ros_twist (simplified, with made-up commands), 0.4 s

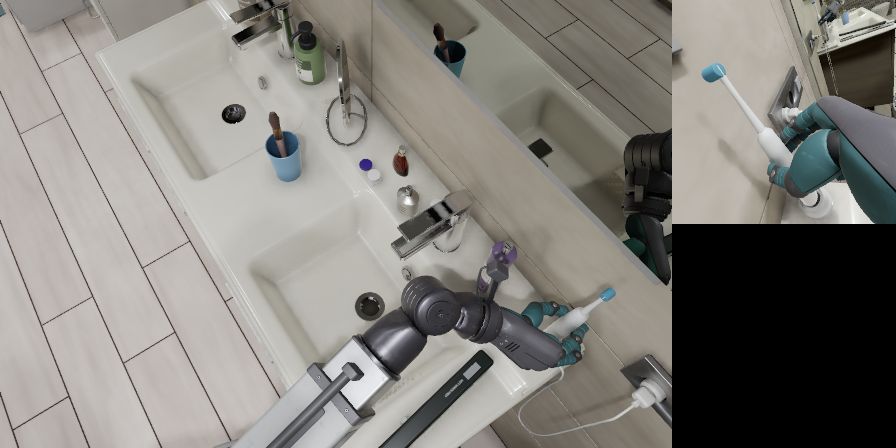R 431 -555 176, 53 -71 -47, -81 -58 -4, 20, tips 15 30 122, 23 64 123, 6 66 122, -8 29 64, -17 31 57. Camera 166 -280 985, 44 10 -89, 10 -99 -6

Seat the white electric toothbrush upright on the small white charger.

twist: {linear: {x: 0.000, y: 0.001, z: -0.018}, angular: {x: 0.00, y: 0.00, z: 0.00}}
gripper: {position: 0.006}
thumb: {thumb_x: 0.000, thumb_y: 0.000, thumb_z: 0.000}
index: {index_x: 0.000, index_y: 0.000, index_z: 0.000}
middle: {middle_x: 0.000, middle_y: 0.000, middle_z: 0.000}
ring: {ring_x: 0.000, ring_y: 0.000, ring_z: 0.000}
little: {little_x: 0.000, little_y: 0.000, little_z: 0.000}
